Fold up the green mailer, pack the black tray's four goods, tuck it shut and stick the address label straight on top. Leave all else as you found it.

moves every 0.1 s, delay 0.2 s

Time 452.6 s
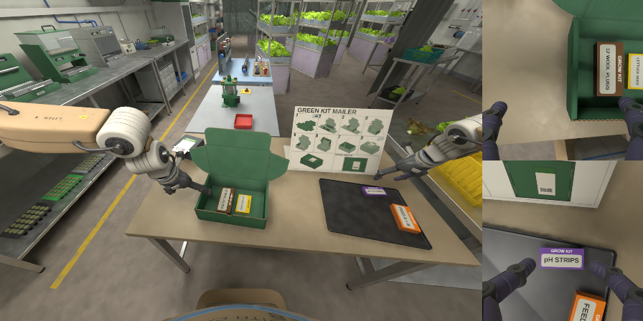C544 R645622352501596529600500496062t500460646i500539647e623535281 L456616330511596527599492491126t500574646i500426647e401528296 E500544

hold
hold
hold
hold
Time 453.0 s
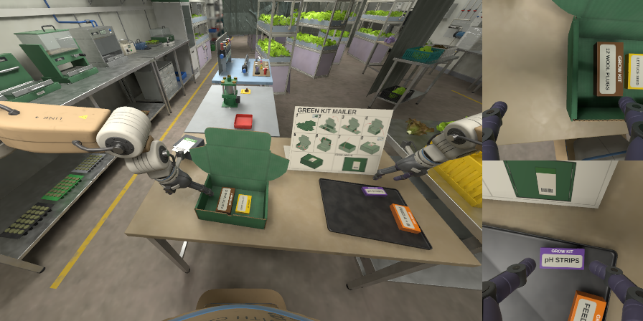C544 R644622352501596529600500496062t500460646i500539647e623536282 L456616330511596527599492491126t500574646i500426647e401528296 E500544

R498497497
hold
R498497497
hold
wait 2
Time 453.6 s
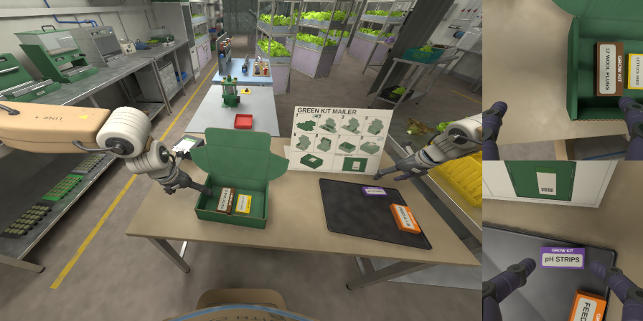C544 R644622352501596529600500496062t500460646i500539647e623535281 L456616330511596527599492491126t500574646i500426647e401528296 E500544

R499515498t500488500i500512500
R499531498t500482500i500518500
R499540498
R499536498
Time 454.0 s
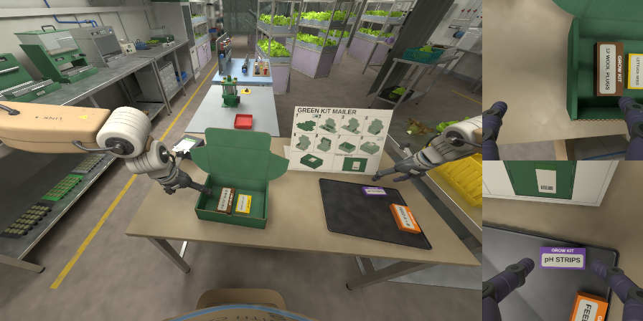C544 R644626352501596529600500496073t500455646i500544647e623536282 L456616330511596527599492491126t500574646i500426647e401528296 E500544

R499529498t500497500
R499522498
R498512498
hold
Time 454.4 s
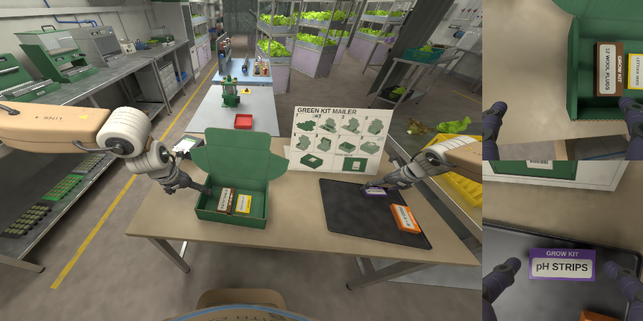C544 R645640351501596529600500496098t500442646i500557647e619547284 L456616330511596527599492491126t500574646i500426647e401528296 E500544

hold
hold
Rt500508500i500495500
hold
Rt500506500
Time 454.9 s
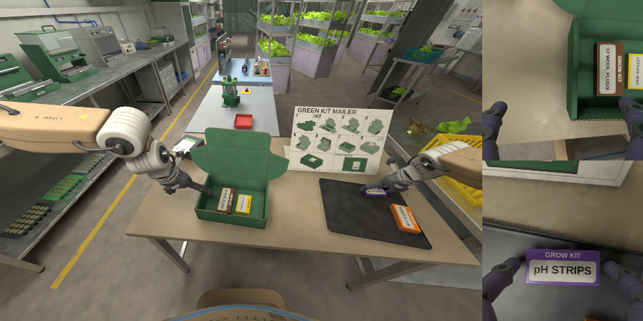C544 R644643351501596529600500496098t500442646i500557647e618550285 L456616330511596527599492491126t500574646i500426647e401528296 E500544

Rt500501500i500495500
Ri500495500
Ri500495500
Rt500502500i500495500
Rt500503500i500495500
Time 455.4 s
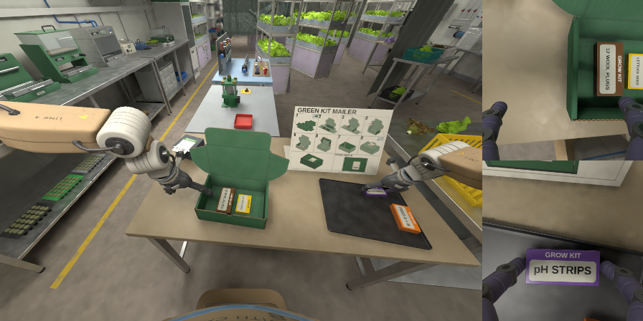C544 R645643351501596529600500496085t500449646i500551647e618550285 L456616330511596527599492491126t500574646i500426647e401528296 E500544

Rt500499500i500499500
Rt500503500i500494500
Rt500507500i500489500
Rt500510500i500486500
hold
Rt500511500i500485499
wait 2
R499485498
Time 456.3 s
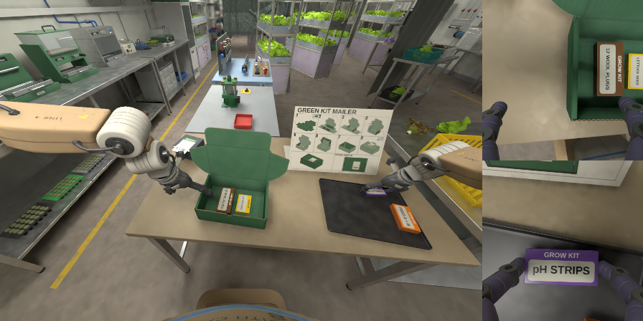C544 R645643351501596529600500496080t500451646i500547647e618550285 L456616330511596527599492491126t500574646i500426647e401528296 E500544

R498470498
R495455497
R490450494500501500500
R476458487500503500500
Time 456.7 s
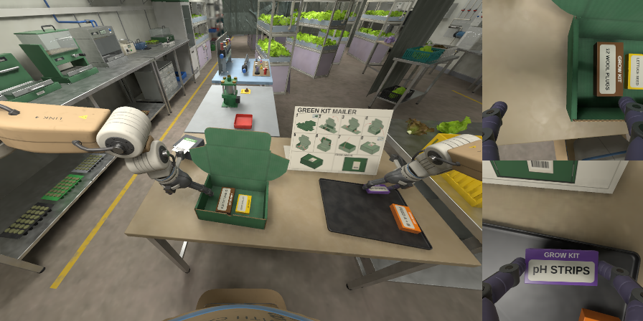C544 R644636351501596529600500496079t500451646i500546647e620546284 L456616330510596527599492491126t500574646i500426647e401528296 E500544

R460469481500504500500
R450480478499505500500
R446487476499505500500
R444492476499506501500
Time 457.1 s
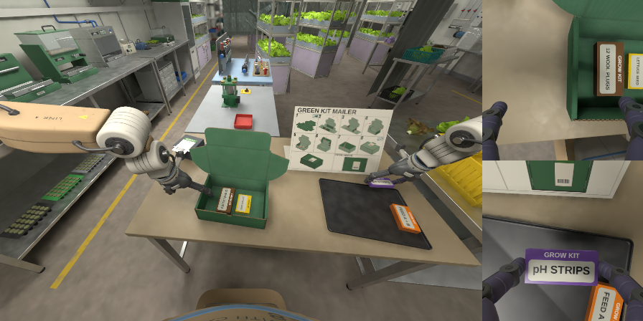C544 R633621346503595530600500492079t500451646i500546647e628533275 L456616330511596527599492491126t500574646i500426647e401528296 E500544

R445493476500506501500
R445493476499506501500
R445493475499506500500
R444492475499506500500e484490519
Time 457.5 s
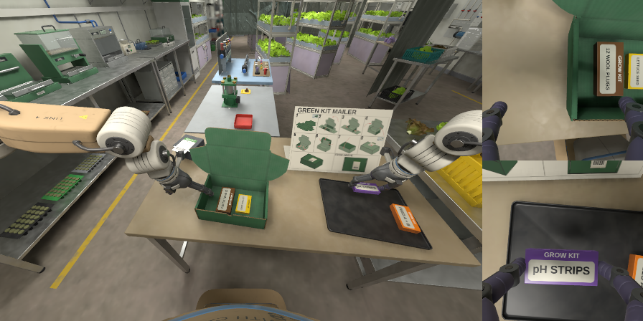C544 R612618337505595530599500484079t500451646i500546647e631530271 L456616330511596527599492491126t500574646i500426647e401528296 E500544

R446493476500505501500e480489522
R449493477499505501500
R451493478499505501500
R458494481499505500500
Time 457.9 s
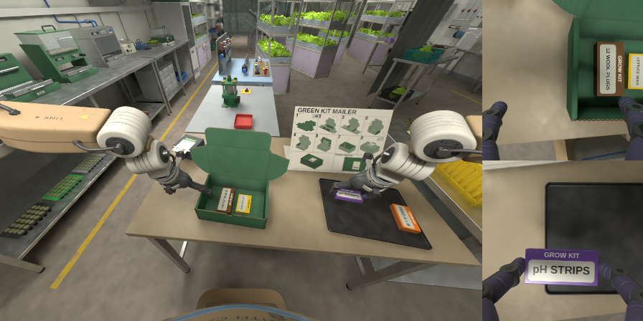C544 R590615327507595529597500476079t500451646i500546647e626527278 L456616330511596527599492491126t500574646i500426647e402529296 E500544

R466495485500504500500
R479497490
hold
R499498498499501501500
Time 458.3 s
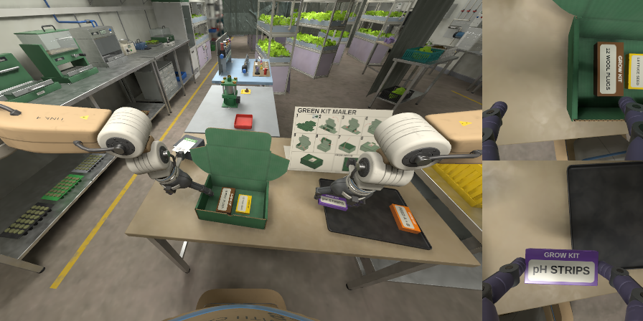C544 R575614321509595529596500470079t500451646i500546647e615523287 L456616330511596527599492491126t500574646i500426647e402529296 E500544

hold
hold
hold
R500499499
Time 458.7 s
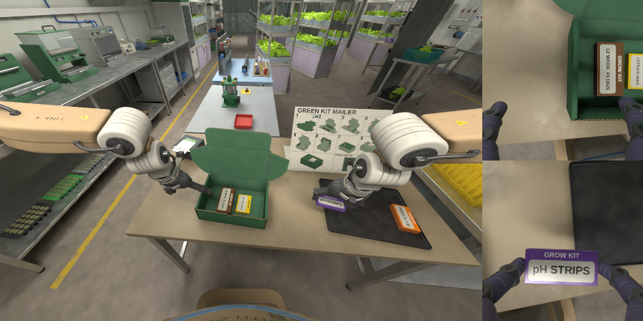C544 R574614320509596528595500469079t500451646i500546647e613523288 L456616330511596527599492491126t500574646i500426647e402529296 E500544

R500500500
R501500500
hold
hold
hold
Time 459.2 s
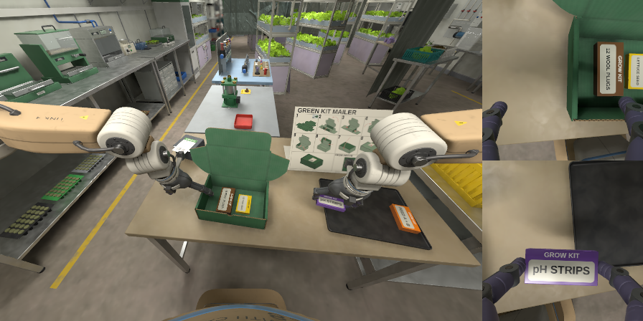C544 R574614320509596528595500469079t500451646i500546647e613523288 L456616330511596527599492491126t500574646i500426647e402529296 E500544

B498503505
B494511519
B488520537
B484526548
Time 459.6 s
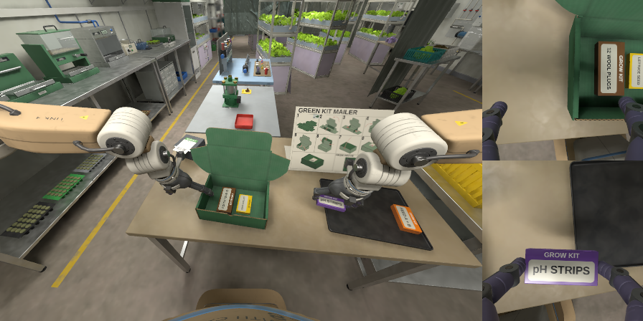C544 R574614320508596527595500469079t500451646i500546647e613523287 L456616330510596526599492491126t500574646i500426647e402529297 E500544

R496497498 B484527549
B488520536
R504501500500500500500
R505501501
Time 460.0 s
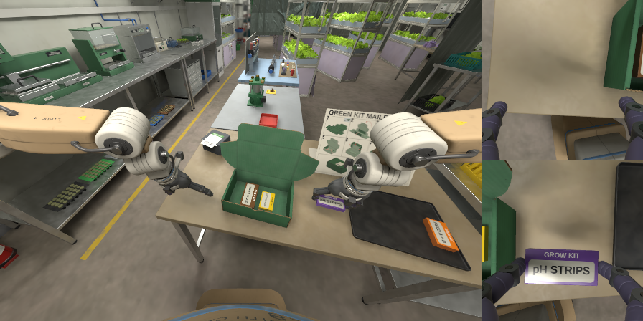C544 R574613320509596528595500470079t500451646i500546647e616523288 L456616330511596527599491491126t500574646i500426647e405529298 E500544

hold
hold
hold
R497497497
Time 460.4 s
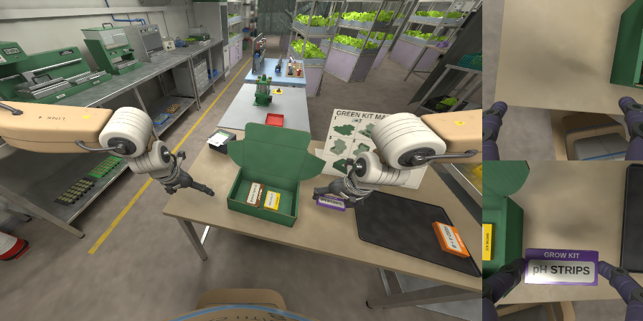C544 R574614321509596527595500469079t500451646i500546647e613524288 L456616330510596526599492491126t500574646i500426647e401529296 E500544

hold
hold
hold
hold
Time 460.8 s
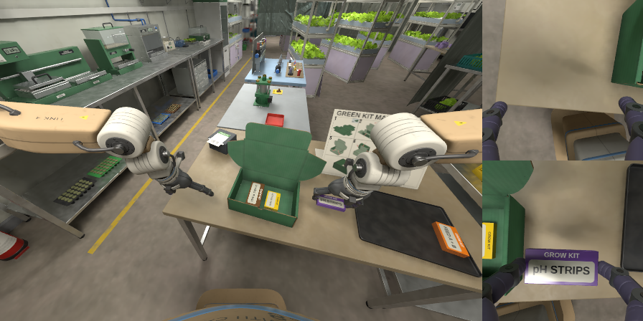C544 R574614321509596528595500470079t500451646i500546647e613523288 L456616330511596527599491491126t500574646i500426647e402529296 E500544

R497498499
R485498503e482493510
R470499507e467490518
R458499511e457493522
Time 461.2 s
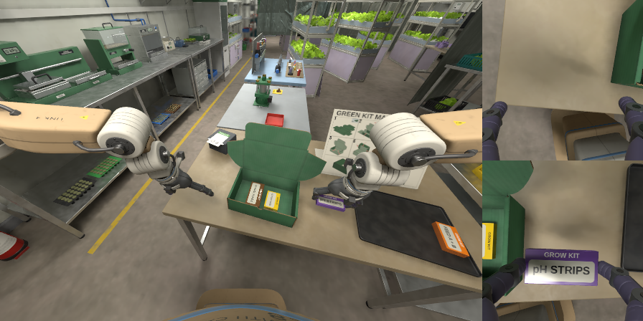C544 R574614321509596528595500469079t500451646i500546647e613523288 L456616330511596527599492491126t500574646i500426647e402529296 E500544

R452499512e452500522
R450498513e451502519
R450498513e452501515
R449499513
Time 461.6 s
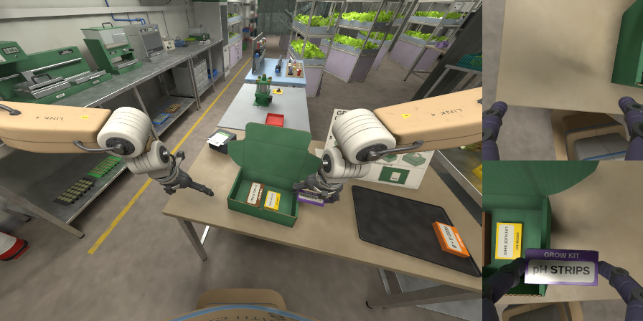C544 R557614325509596527595499469079t500451646i500546647e597520296 L456616330511596527599492491126t500574646i500426647e402529296 E500544

R450499513
R449499513
R450500513
R452507513
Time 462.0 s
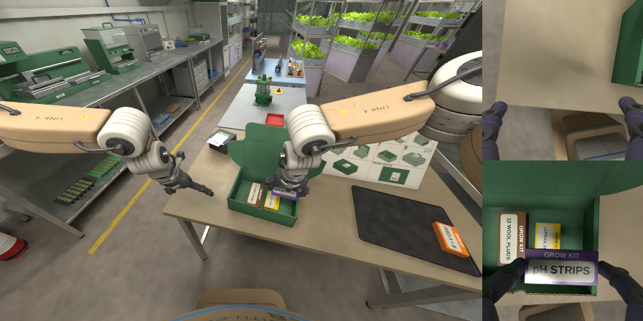C544 R536614331510596527595499469079t500451646i500546647e577521301 L456616330511596527599492491126t500574646i500426647e402528296 E500544

R458515512
R472527507
R485537503
R496538501
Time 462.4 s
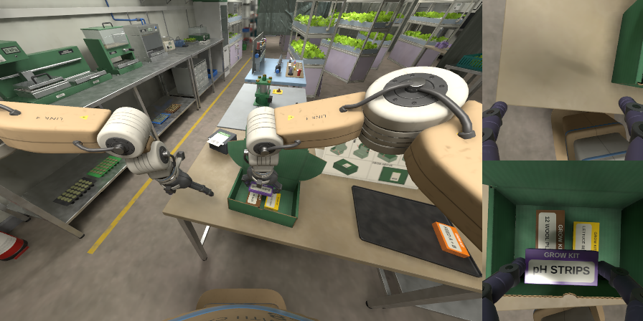C544 R517619337509596527595499469079t500451646i500546647e557526301 L457616330511596527599491491126t500574646i500426647e402528296 E500544

R501533500
R502525499
R502519499
R502510498
